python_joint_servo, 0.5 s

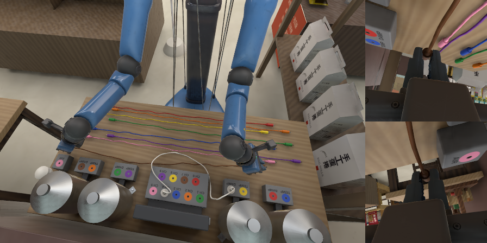R joints 14 34 65 -38 -83 -105, 637 -498 865, 10 -66 -75, 100 4 9, 12. L joints -7 32 71 -42 -106 -85, 611 300 877, -3 66 -75, -99 -13 -7, 12. Torso joints 632. Base. Camera 817 39 1541, -47 -8 -88, -14 99 -2
right.servo_j([0.248, 0.594, 1.142, -0.667, -1.443, -1.840])
right.gripper.move(0.012)
left.servo_j([-0.115, 0.563, 1.236, -0.741, -1.852, -1.490])
left.gripper.move(0.012)
torso.move(0.632)
base.move(0.000, 0.000, 0.000)

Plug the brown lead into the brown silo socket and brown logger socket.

right.servo_j([0.326, 0.667, 1.278, -0.416, -1.652, -1.731])
right.gripper.move(0.000)
left.servo_j([-0.118, 0.559, 1.554, -0.574, -1.965, -1.377])
left.gripper.move(0.000)
